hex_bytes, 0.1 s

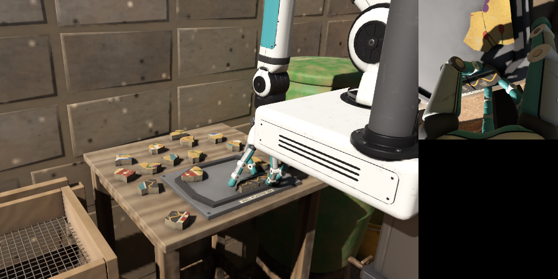R 153 453 877, 0 100 0, 77 0 -64, 45, tips 0 -32 146, 102 -33 138, 18 24 147, -17 24 147, -102 -33 138. Base. Camera 488, 0 37 93, 100 -1 0

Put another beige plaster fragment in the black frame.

8008007ED800800800B458007F28048008008008008008007F3806801800800800800800800
